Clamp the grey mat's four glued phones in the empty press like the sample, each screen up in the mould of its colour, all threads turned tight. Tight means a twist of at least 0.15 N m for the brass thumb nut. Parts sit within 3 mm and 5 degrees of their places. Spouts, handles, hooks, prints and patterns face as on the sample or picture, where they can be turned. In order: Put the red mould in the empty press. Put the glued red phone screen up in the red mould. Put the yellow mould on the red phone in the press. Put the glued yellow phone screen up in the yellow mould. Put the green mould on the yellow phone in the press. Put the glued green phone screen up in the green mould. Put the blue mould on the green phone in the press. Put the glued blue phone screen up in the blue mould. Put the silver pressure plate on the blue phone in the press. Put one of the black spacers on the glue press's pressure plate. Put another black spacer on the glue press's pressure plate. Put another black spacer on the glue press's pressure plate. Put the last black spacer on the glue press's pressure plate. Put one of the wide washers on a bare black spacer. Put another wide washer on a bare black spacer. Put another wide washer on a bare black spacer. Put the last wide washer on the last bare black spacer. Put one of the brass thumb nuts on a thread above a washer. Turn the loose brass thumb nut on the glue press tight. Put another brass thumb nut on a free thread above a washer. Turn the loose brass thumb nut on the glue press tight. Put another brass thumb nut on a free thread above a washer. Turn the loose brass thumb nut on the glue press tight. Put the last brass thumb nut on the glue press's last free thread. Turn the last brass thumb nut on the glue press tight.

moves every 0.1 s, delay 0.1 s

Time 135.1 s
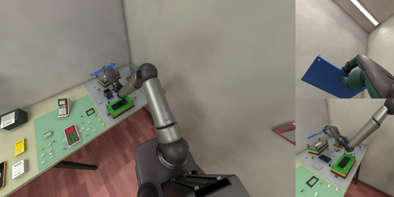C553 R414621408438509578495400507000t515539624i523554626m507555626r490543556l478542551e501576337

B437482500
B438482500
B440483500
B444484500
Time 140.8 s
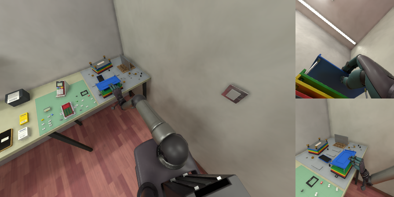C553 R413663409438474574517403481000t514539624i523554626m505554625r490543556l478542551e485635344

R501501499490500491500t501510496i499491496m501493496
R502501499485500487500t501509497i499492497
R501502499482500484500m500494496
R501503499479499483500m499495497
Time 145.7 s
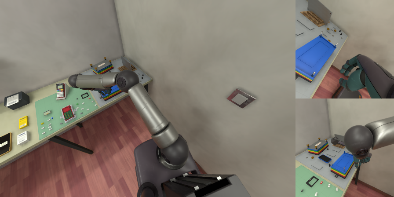C553 R417651375500600500578500562013t515533624i524560626m506560625r490540566l479540559e477576329

B554512500
B558513500
B561513499
B563513499
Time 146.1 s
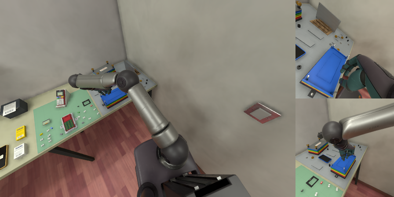C553 R417651375500600500578500562013t515533624i524560626m506560625r490540566l479540559e478576329

B563513500
B560514500
B557513500
B552511500
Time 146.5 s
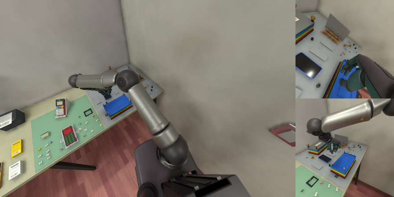C553 R417651375500600500578500562013t515533624i524560626m506560625r490540566l479540559e478575328

B546510500
B539509499
B531507500
B521504500
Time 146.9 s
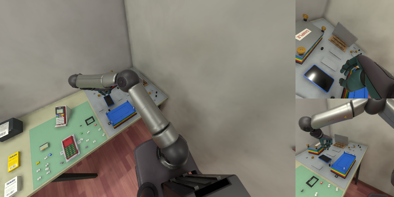C553 R417651374500600500578500562013t515533624i524560626m506560625r490540566l479540559e479575328

B511502500
hold
hold
hold
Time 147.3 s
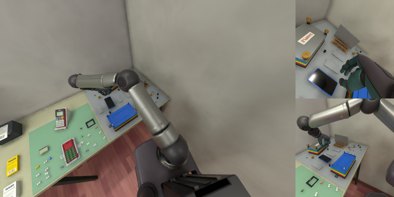C553 R417650375500600500578500562013t515533624i524560626m506560625r490540566l479540559e478575328

hold
hold
hold
hold
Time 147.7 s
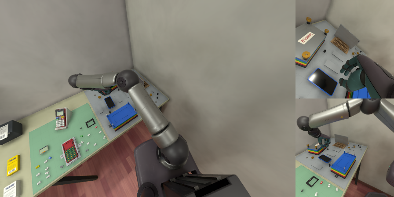C553 R417651375500600500578500562013t515533624i524560626m506560625r490540566l479540559e478575328

R499508500500501500500t500496500i500505500m500505500
R497518502500503500500t500484500i500517500m500517500
R493532504500505500500t500472500i500526500m500528500
R492541506500506500500i500524500m500524500
R492546505500505500500
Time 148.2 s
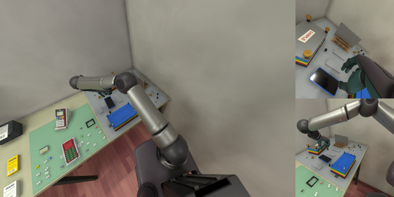C553 R415658376500600500581500559052t515514625i524580626m506581626r490540566l479540559e473583329

R494544504501504501500
R497535502
R499525500
R501513500
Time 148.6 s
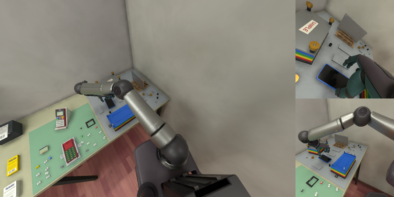C553 R413673377500600500583500555070t515504624i524589626m506589625r490540566l479540559e470593330

R501505500500500500500
hold
hold
hold
